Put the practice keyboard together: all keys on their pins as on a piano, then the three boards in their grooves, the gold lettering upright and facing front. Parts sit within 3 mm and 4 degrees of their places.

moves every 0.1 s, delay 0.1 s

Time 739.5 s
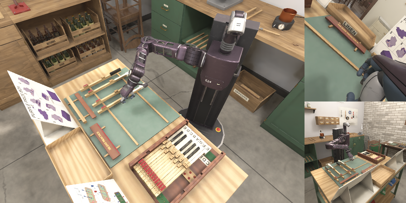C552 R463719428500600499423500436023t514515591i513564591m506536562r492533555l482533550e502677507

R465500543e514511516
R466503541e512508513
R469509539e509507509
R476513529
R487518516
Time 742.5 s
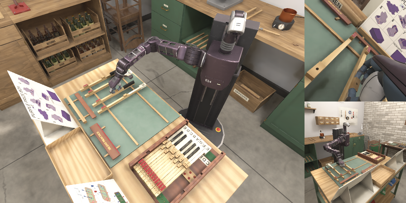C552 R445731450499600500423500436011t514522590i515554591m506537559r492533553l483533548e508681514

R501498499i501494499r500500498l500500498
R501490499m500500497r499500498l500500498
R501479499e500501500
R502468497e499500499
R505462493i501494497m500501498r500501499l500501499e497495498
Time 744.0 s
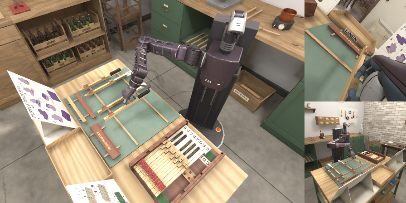C552 R477713408499600501423500436011t514522591i515554592m506538554r492535549l482535544e493667491

R535499454
R535499455e491477447
R535499455
R535498454
R536500455
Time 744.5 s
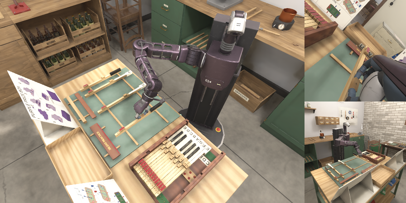C552 R496713383499600501423500436011t514522591i515554592m506538554r492535549l482535544e489656461

R536500455e511483442
R536499455e518479441
R535498455e523481444
R535499455e527484447
R536499455
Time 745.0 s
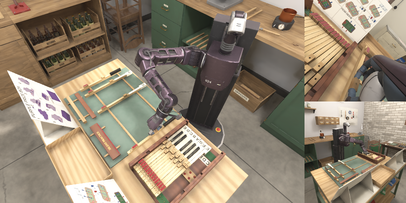C552 R516713356499600501423500436011t514522591i515554592m506538554r492535549l482535544e500647430

R536499456e532495453
R535499456e537494455
R535498455499500501500e539499458
R536499456e539507462
R536499455e541512464
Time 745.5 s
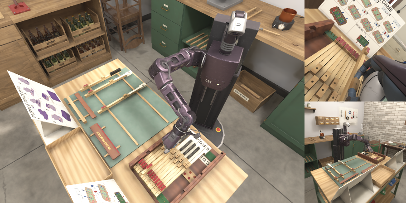C552 R535713332499600501423500436011t514522591i515554592m506538554r492535549l482535544e520646406

R534500456e543515467
R532505459e544519471
R528512466e539526477
R518517478e525531484
R507519490e510528492
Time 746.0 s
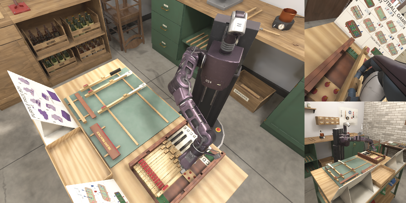C552 R549719315499600501423500436011t514522591i515554592m506538554r492535549l482535544e541658392

R500513498
hold
hold
R501499501
hold
hold
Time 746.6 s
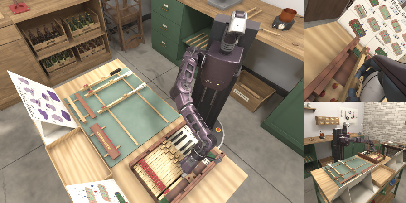C552 R549721314499600500423499436011t514522591i515554592m506538554r492535549l482535544e541662391

R500499502
hold
hold
hold
R499499503
R498498505500500501500
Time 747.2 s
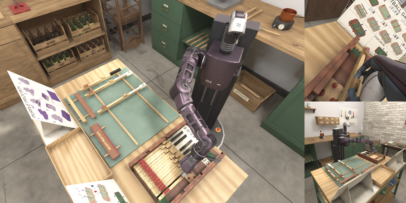C552 R548721315499600500423499436011t514522591i515554592m506538554r492535549l482535544e540662392

R497498504501500501500
R498500503501500500500
R500503502501500499500
R500505501501500498500
R501508500
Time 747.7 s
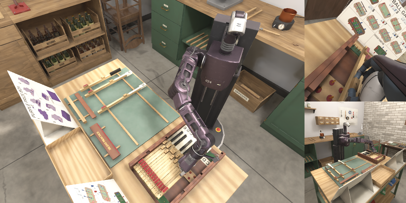C552 R547722316499600502423501436011t514522591i515554592m506538554r492535549l482535544e538662392

R501510501500500500500
R501510501499500502500
R501509501498500502500
R502505501
R501502501499500501500
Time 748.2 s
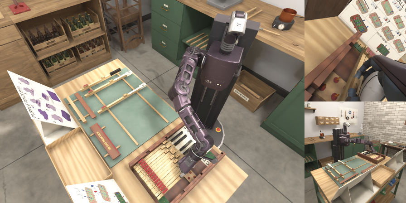C552 R547727316498600500423499436011t514522591i515554592m506538554r492535549l482535544e539665392

hold
hold
Rt500502499i500496498
Rt500501500i500498500
Rt500499500i500501500
